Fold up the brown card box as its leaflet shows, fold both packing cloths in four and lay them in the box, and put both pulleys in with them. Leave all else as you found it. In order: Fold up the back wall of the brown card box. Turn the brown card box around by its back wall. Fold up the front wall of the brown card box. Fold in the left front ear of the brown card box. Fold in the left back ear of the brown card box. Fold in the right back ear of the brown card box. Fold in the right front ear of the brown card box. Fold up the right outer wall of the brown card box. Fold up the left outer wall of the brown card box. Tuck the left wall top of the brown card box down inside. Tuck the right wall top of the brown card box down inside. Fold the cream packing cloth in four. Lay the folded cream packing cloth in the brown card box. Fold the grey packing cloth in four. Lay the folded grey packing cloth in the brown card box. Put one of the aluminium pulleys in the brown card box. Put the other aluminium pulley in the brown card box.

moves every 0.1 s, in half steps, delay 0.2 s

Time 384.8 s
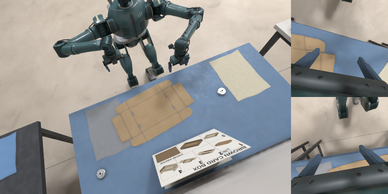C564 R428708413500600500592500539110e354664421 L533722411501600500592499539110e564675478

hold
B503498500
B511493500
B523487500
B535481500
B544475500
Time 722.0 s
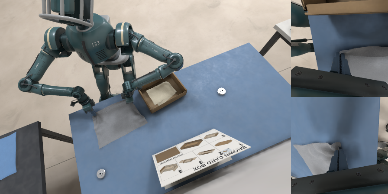C564 R383743341514593465465537586002e302679369 L442743364478597505523510403003e522669384

hold
hold
hold
hold
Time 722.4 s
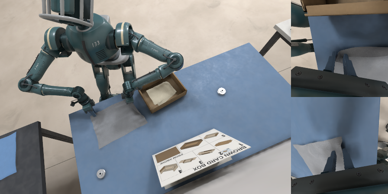C564 R383743341514593465465537586033e302679369 L442743364478597505523510403034e522669385

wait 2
R499498504 L500498502
R495494511 L505492505
R494484515 L509482509
R494474515 L511474509
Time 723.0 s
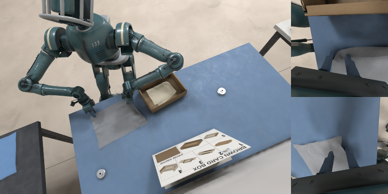C564 R383743341514593465465537586034e301679370 L442743364478597505523510403034e522669385

R494464513500496502500 L511464505
R497458510503492504500e494470497 L512456498500502500500
R501458506503484506500e499466494 L511454492498510498500
R505468503505474509500e503468492 L508458487495522497500
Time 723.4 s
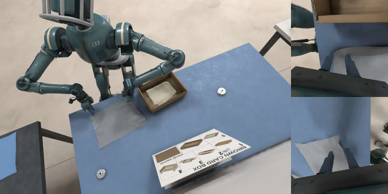C564 R381737344514593466463537585034e300675370 L444737366478597505523510403034e525666389

R507476505508468511500e513468488 L506462481493528495500
R511478507508466513500e516472486 L504466473493530495500
R513480506506466513500 L506468467493530495500
R515480506506464513500 L507468461493532495500
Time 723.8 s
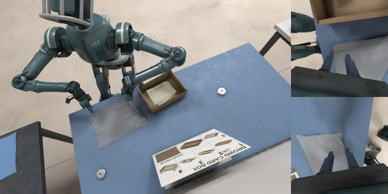C564 R383730346513595473443529577034e301668368 L446727362482598505505506400034e524662388

R517480506506466511500 L506470457493532495500
R517480506506466511500 L506474455493530495500
R517484508508466513500 L504478455493530495500e485484478
R519486507508466513500 L504482455493530493500e480482474
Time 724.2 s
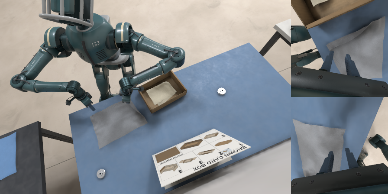C564 R386726347511597479425522563034e306664365 L447722354486599504485502401034e522660384

R519490507506466511500 L502488455493530495500
R519494507505466509500 L500494458495530495500
R521494507505464509500 L498496458495530497500
R525496507505464507500 L494500456495530497500
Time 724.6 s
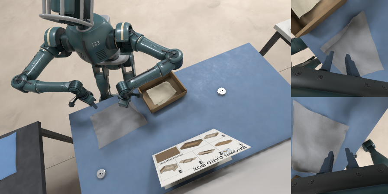C564 R389723348506599486410512542034e312662362 L448718345491600502464498407034e518657379

R529496506505464505500 L490502455497532496500
R531498506505464503500 L488502453497532496500
R533498508505464503500e535492489 L483502452497532496500
R533498508505464503500 L479502452497530496500
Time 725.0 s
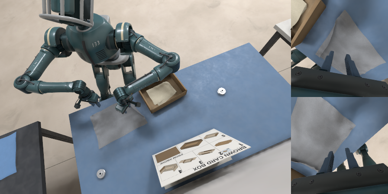C564 R395723350504600491402506518034e319661359 L447718335494600502443498418034e513657373

R535498507505464503500 L477504453497530496500
R535500505505464503500 L475506453497530496500
R537500507503464506500 L473508453497530496500
R537500507503464506500 L471508453498528498500
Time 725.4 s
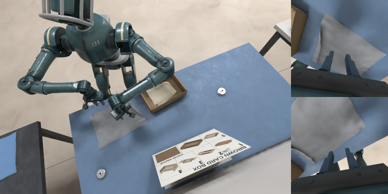C564 R402722351503600496400503491034e327660357 L442719325497600502426499432034e505657365

R537500505505466503500 L474508457496526499500
R533498504504470501500 L477508463496522499500
R527500504502476502500 L480508472498518498500e469498482
R519500504500484502500 L485506480500514498500
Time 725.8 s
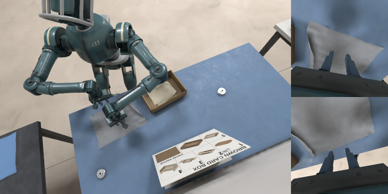C564 R410722352501600499406501466034e335660356 L437721316499600501414500449034e496659360

R512500502500490502500 L490504487
L497502494
L500500498498500500500
hold
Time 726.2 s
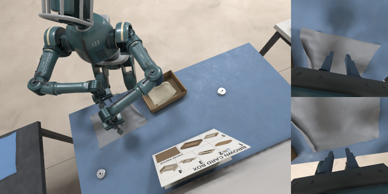C564 R413722353499600500410499456034e339660355 L434722312500600501410500456034e493658358

hold
R502516498500500500516 L500516498500500500516
R501532496 L497532496500502500500
R501546494500502500500 L497548494
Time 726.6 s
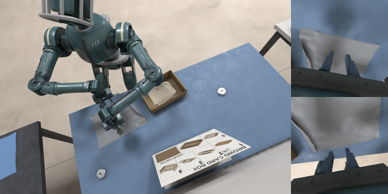C564 R413722353500600500410499456034e339661355 L434722312500600500410500456034e493659358

R499552494500504500500 L497554492500502500500
R501556494 L497558492500504500500
R501556494500502500500 L497556492
R501548496500502500500 L497550492500502500500e487520496
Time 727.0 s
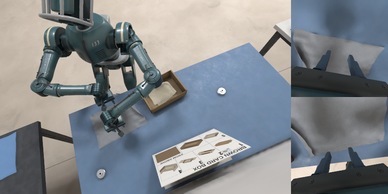C564 R414732352499600500409499458050e340666355 L434732311500600500410500457050e491664357

R501540496 L497542494500502500500e487516496
R500534498500502500500 L499534496e492514497
R500528500 L500528500e496512499
R500522500 L500522500
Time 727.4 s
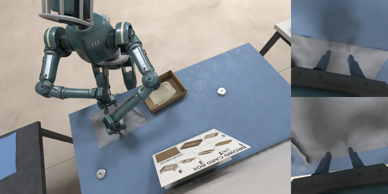C564 R414742351499600500409499459050e341671356 L433742309500600500409500459050e488668356

R500516500 L500516500
R500512500 L500514500
R500510500 L500510500
R500506500 L500506500
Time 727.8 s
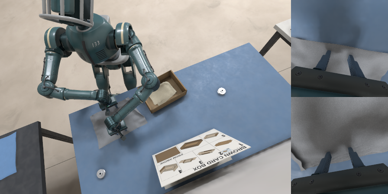C564 R414746351499600500409499459050e342674356 L433747309500600500409500459050e488670356

hold
R500506500500500500500
hold
R500506500500500500497 L500502500500500500497
L500502500500500500508
R498506500500500500497 L500502500500500502497
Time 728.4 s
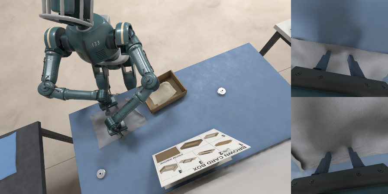C564 R414747351500600500409500459050e341674356 L433747309500600500409500459049e488671356

hold
R498506500500500502497
L500504500500500500497
R498506500500500500497
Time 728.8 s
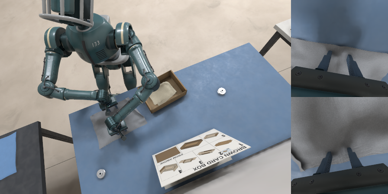C564 R414747351500600500409500459042e341674356 L433747309500600500409500459044e488671356

L500502500500500500497
R498506500500500502497
L500504500500500500497
R498506500500500500497
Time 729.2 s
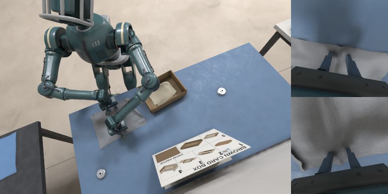C564 R414747351500600500409500459036e341674356 L433747309500600500409500459038e488671356

L500502500500500500497
R498506500500500500497
L500502498500500500497
R498506500500500502497
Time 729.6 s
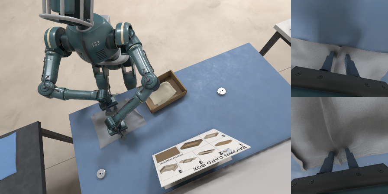C564 R414747351500600500409500459031e341674356 L433747309501600500409500459032e488671356

L500502500500500502497
R498506500500500500497
L500502500500500500497
R498506500500500500497
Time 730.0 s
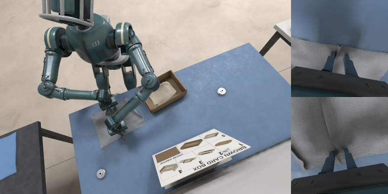C564 R414747351500600500409500459025e341674356 L433747309500600499409500459026e488671356

L500502500500500500497
R498506500500500502497
L500502498502500500497
R498506500500500500497
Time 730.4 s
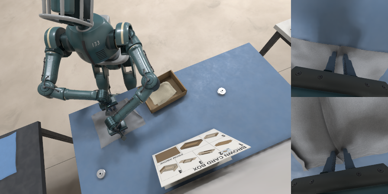C564 R414747351500600500409500459020e341674356 L433747309500600499409500459020e488671356

L498502500500500500497
R498506500502500500497 L500502500
L500502500500500500497
R500506500500500502497
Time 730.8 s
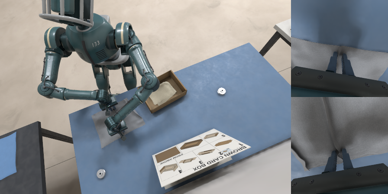C564 R414747351500600500409500459014e341674356 L433747309501600500409500459014e488671356

L500502498500500502497
R498506500500502500497
R498506500 L500504500500500500497
R498506500500500500497
